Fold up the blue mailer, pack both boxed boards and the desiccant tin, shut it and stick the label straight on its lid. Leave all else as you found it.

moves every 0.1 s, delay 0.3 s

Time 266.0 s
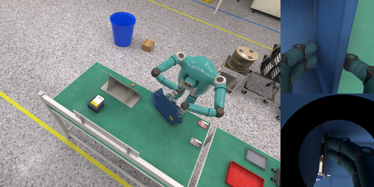C554 R593854480429560463553509416000t500491645i512506645m488505646e572795534 L628854434493599486560493420027t500521646i512477647m488478647e706795428

L501502498t500494500
Lt500494500
L501501498501500501500t500493497i500508498m500507498
R499502500 L501501498502500502500t500486492i500515495m500514495
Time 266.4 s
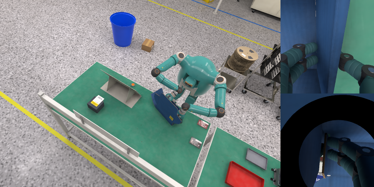C554 R593854480429560463553509416000t500491645i512506645m488505646e572795534 L629854433491599489560497420020t500514646i512477647m488478647e708795427

L501501498t500480488i500520493m500520493
L501501499501500501500t500483490i500514494m500515494
Lt500484491i500512495m500514495
L501501499i500512496
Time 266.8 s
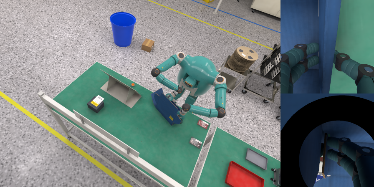C554 R593854480430560463553509416000t500491645i512506645m488505646e572795534 L629855432490599491560499420006t500507643i512485645m488485645e710795427

hold
L501501498t500484492
hold
hold
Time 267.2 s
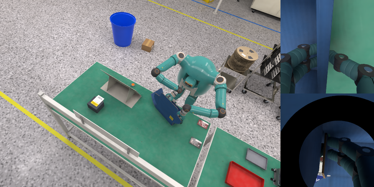C554 R593854480430560463553509416000t500491645i512506645m488505646e572795534 L629855431489599492560500420004t500506643i512485645m488485645e710795427

hold
L502501500492500507500t500487492m500513495
L503502501483500514500t500489494i500510496m500511496
L504502501479501517500t500491496i500508497m500510497
L503503501479502518500t500493497i500507498m500509497
L503503501479502518500t500494497i500507498m500508497
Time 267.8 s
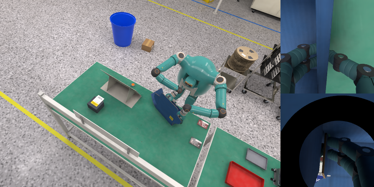C554 R593854480429560463553509415000t500491645i512506645m488505646e572795534 L630855431482597484560498420004t500506643i512485645m488485645e715796426

L503503501480502517500t500494497i500506498m500507497
L503503501483502514500i500506499
L502503501487502512500t500495498m500506498
L502504500492501508500i500506499
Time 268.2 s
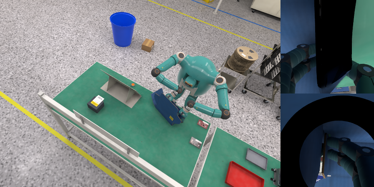C554 R593854480429560463553509415000t500491645i512506645m488505646e572795534 L630855432457580458560490420005t500506644i512484645m488485646e724802427

L502508500495501506500t500494497i500508498
L502511500t500492496i500507498
L503513500
L503514500
